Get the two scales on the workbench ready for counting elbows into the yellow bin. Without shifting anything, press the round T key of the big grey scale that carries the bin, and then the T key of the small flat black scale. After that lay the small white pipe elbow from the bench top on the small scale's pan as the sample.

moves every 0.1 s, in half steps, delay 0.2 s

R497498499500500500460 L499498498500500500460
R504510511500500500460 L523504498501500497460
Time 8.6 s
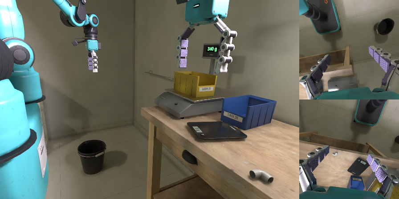C516 R529511352500600500454500589116e430419326 L423529484500600500454500589116e378418402

R516528532500502500460 L562514496504500492460
R529548553500504500460 L600522494506502487460
R536560568500504500460 L628528495509502484460
R537564571500504500460 L636530494508502482460
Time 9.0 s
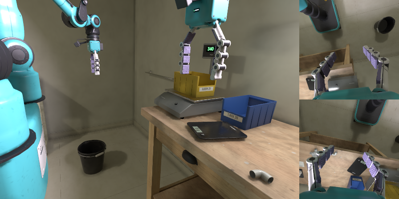C516 R531515356500600500454500589074e434419328 L431531484503600502454500589076e380418406

R537566571502504499460 L638530493509500479460
R536566572502506499462 L638530491509500479460
R538566573 L638530491509502479470
R539566575502504499500 L640532492507502480500
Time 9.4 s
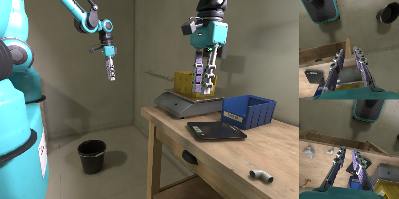C516 R538526368500600500457500590008e447423334 L454536483512599507454499589019e388419413

R539566575502504499500 L640532492507502480500
R538566573500506500500 L641532494507502480500
R538566573 L640530492509502479500
R538566573500504500500 L640530492509500479500
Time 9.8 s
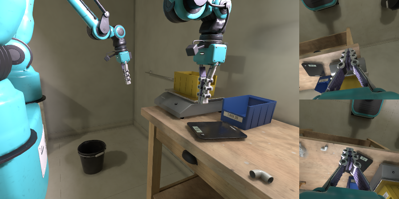C516 R545538381500600500459500591000e459429341 L477542482522597511455500589000e399422420

R538566573502504499500 L640530492509500479500
R538566573502506499500 L640530492507502480500
R538566573 L638530493507502480500
R536566574501504497500 L638530493510502481500
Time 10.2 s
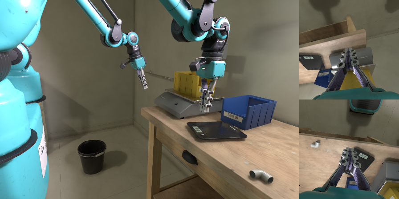C516 R551549393499600500462500592000e469438350 L500548481532593516456500590000e412428425

R536566574501504497500 L638530493510502481500
R533560566501504497500 L632528493508502482500
R530552557502504499500 L618524494506502483500
R519536540 L584518496506500487500
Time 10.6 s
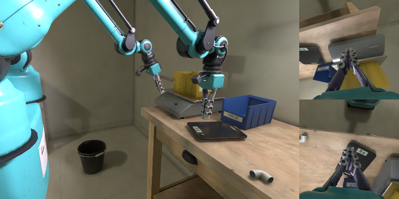C516 R558561406500600500464500593000e477450358 L523553480541589520457500590000e425436428

R508518522 L546508498
L516500498
hold
hold
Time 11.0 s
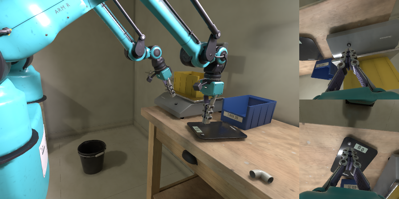C516 R560566411500600500465500594000e481455361 L534556480546586522457500590000e431441429

hold
hold
hold
R499494498 L497494499
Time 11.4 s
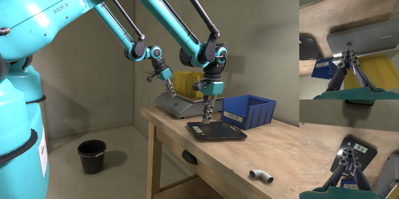C516 R560566411500600500465500594000e481455361 L534556480546586522457500590000e431441429

R499492496 L497492499
hold
hold
hold
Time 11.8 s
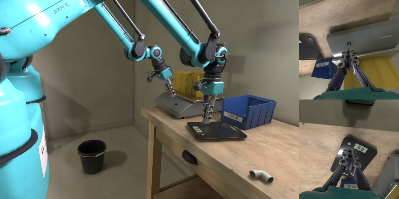C516 R560565411500600500465500594000e480455361 L534556480546586522457500590000e431441429

L506522504500504500500
L514546510500506500500
L520560514500506500500
L522558513500504500500
L519544510
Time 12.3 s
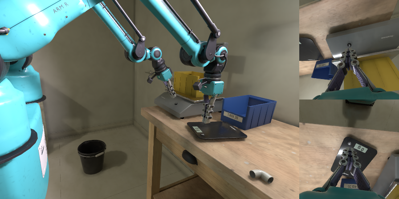C516 R560565411500600500465500594000e480455361 L536560481547586521459500591000e435445431

R497496499 L513530506
L508516504
L503506501
hold
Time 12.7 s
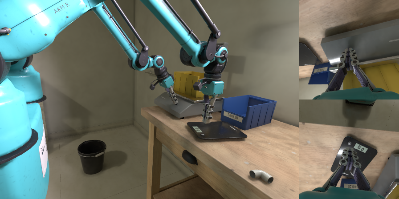C516 R560565411500600500465500594000e480455361 L539568483547586521460500592000e439450433

hold
L485472493
L469444486500500500540
L454416479500500500540
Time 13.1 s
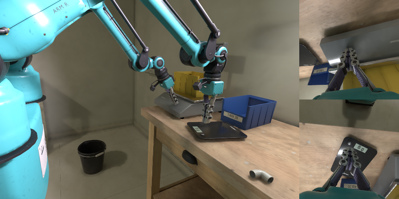C516 R560565411500600500465500594000e480455361 L539568483547586521460500592000e439450433

L446404475499500498540
L443400474499500498540
R497502499 L444400476500500500540
R495526498 L447404477500500500540
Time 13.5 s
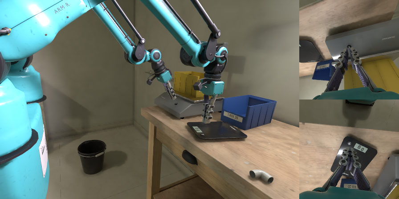C516 R560565411500600500465500594000e480455361 L532556479547586521460500592031e428439428

R490552495 L452412480500500500540
R487564494 L467438485500500500540
R490562495 L482466492502500499530
R494550496
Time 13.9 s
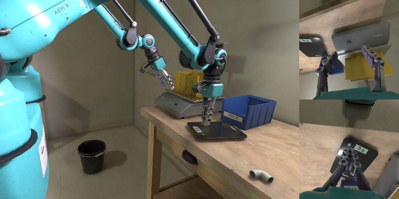C516 R559571410500600500465500594000e482458362 L524541476547586520460500591090e416429422

R497538499
R497520499
hold
hold
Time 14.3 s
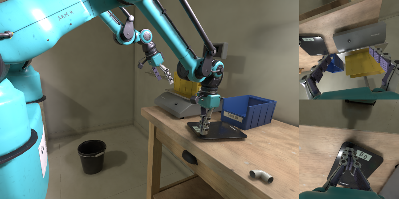C516 R559579410500600500465500594000e484461363 L523538475547586521460500592116e415429422

hold
R500466494500510500500
R504432482500518500540
R518420452500530500540
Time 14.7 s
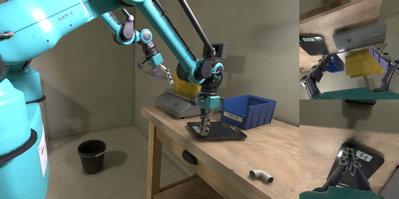C516 R559579410500600500466500594000e484461363 L523538475547586521460500592116e415429422

R531434422500540500540
R542462397500546500540
R549484386500548500528
R551496380500548500500
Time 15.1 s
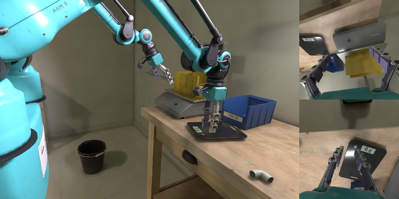C516 R563568400500600500486500599040e482454357 L522538475547585521460500592116e415429422

R551500380500548500500
R551502380500548500500
R551502380500548500500
R551502380498548501500 L497496499
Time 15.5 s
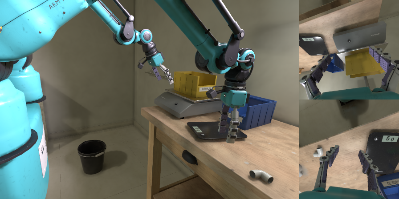C516 R572568380500600501513499599066e486454348 L523538475547586521460500592116e415429422

R549502381497548499500
R545502391497544499500
R538500407499538498500
R524498438500526500500
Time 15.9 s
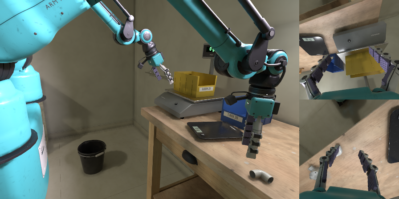C516 R581569361500600500540500592066e491457340 L523538475547586521460500592116e415429422

hold
hold
R499496498
hold
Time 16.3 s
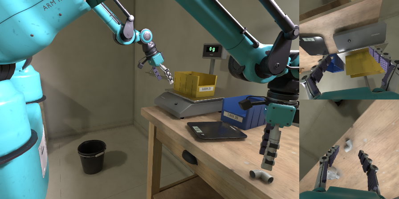C516 R584569353500600501550500587066e492458336 L523538475547586521460500592116e415429422

hold
R497528499499502498500
R496558500499504498500
R496572501
R496562501
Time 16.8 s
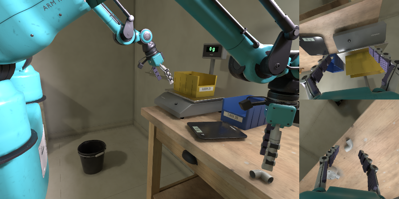C516 R584572353500600500550500586066e494460336 L523538475547586521460500592116e415429422

R498538501500502500500
hold
hold
R496498500500500500460
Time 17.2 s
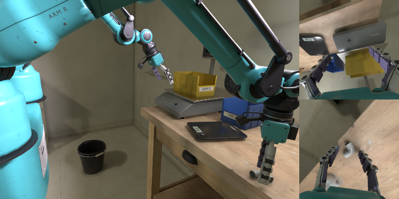C516 R584582353500600500552500586066e496465337 L523538475547586521460500592116e415429422

R497498499500500500460
R498498501500500500460
R498496501
R498496501500500500460
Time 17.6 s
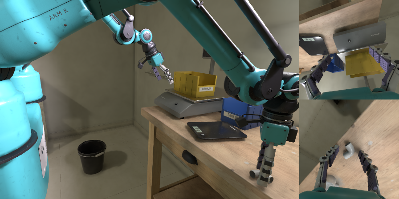C516 R584582353500600500552500585060e496465337 L523538475547586521460500592116e415429422

R498496501500500500490
R497496499500500500490
R497496499500500500490
hold
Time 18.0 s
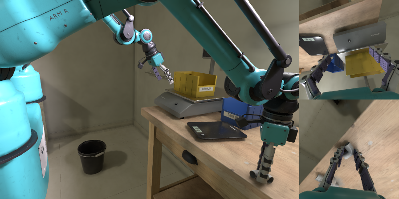C516 R584582353500600500552500585032e496465337 L523538475547586521460500592116e415429422

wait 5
R496496501
hold
hold
R496460512
R496426525
R493410556
R491422585
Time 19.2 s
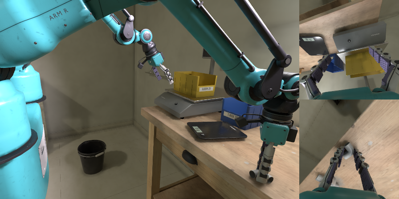C516 R584580354500600500552500585032e495463337 L523538475547586521460500592116e415429422

R488450611
R490474626
R490490632
R488494633
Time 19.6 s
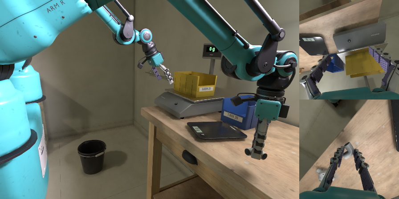C516 R583568367500600500552500585032e491460344 L523538475547586521460500591116e415429422

R488496633
R488496633
R488496633
R488498633
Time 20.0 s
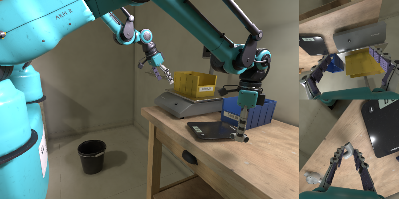C516 R581568389500600499552501585032e491465354 L523538475547586521460500591116e415429422

R488500633
R488506628
R490520609
R490534583
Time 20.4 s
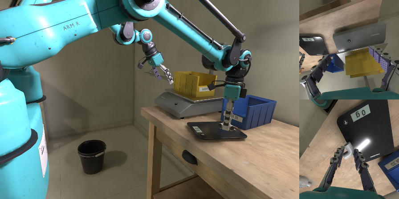C516 R580568412500600499552501585032e491474364 L523538475547586521460500591116e415429422

R494530547
R497516520
R498502505
hold
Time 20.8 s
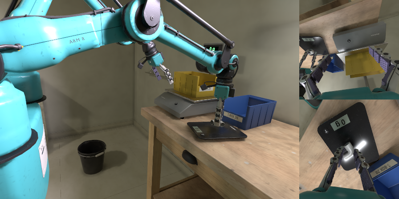C516 R579573425500600499552500585032e491483369 L523538475547586521460500592116e415429422

hold
hold
hold
hold
R499498496
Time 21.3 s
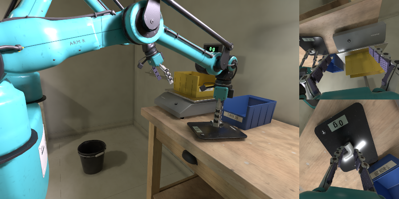C516 R578573425500600500552500585032e491483369 L523538475547586521460500591116e415429422

hold
hold
R499496498
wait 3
R497508497
R499520496
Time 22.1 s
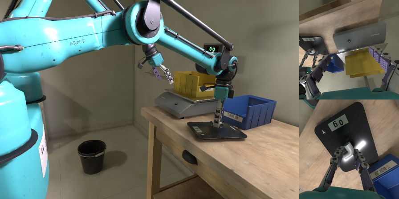C516 R579573425500600500552500585032e491483369 L523538475547586521460500592116e415429422

R499526496
R499522498
R499512498
hold
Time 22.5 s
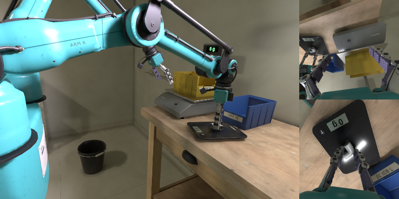C516 R579577425500600500552500585032e492485369 L523538475547586521460500592116e415429422

hold
hold
hold
R497500499500500500526
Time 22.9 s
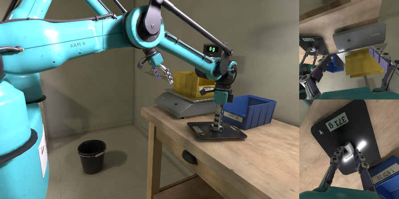C516 R579578425500600500552500585032e492486369 L522538475547586521460500592116e415429422

hold
hold
hold
hold
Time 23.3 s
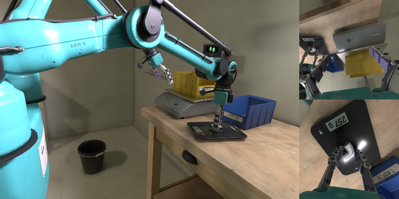C516 R579578425500600500552500585057e492486370 L523538475547586521460500592116e415429422

hold
R497478499
R499446498
R494412496500500500540
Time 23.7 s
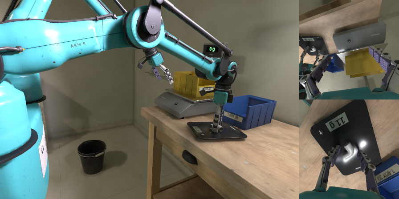C516 R579578425500600500552500585058e492485369 L523538475547586521460500592116e415429422

R484392491500500500540
R468388482500500500540
R452392475500500500540
R441402469500500500540
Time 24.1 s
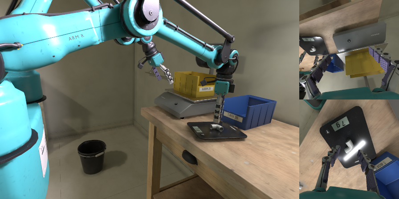C516 R577563424500600500552500585076e489474368 L523538475547586521460500592116e415429422

R434410465500500500519
R444430470
R463458480
hold
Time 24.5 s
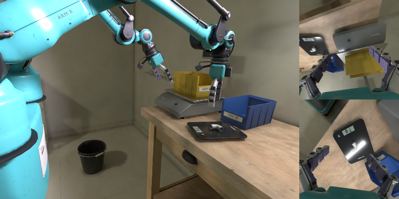C516 R567548419501600500552499585116e480456363 L522538475547586521460500592116e415429422

hold
hold
hold
hold
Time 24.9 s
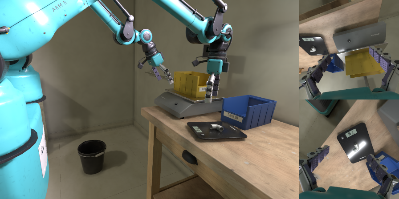C516 R565546418500600500552500585116e479454362 L523538475547586521460500592116e415429422

hold
hold
hold
hold
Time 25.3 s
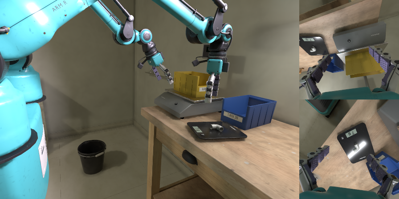C516 R565546418500600500552500585116e479454362 L523538475547586521460500592116e415429422

hold
hold
hold
hold
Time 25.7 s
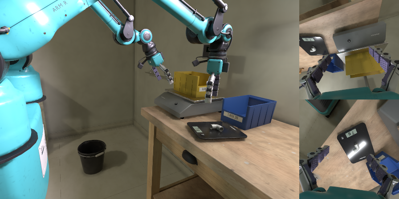C516 R565546418500600500552500585116e479454362 L523538475547586521460500592116e415429422

hold
hold
hold
hold
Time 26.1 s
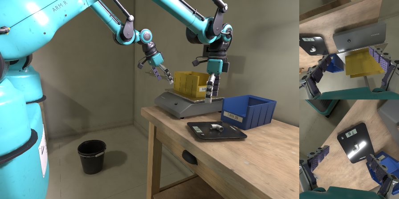C516 R565546418500600500552500585116e479454362 L523538475547586521460500592116e415429422

done
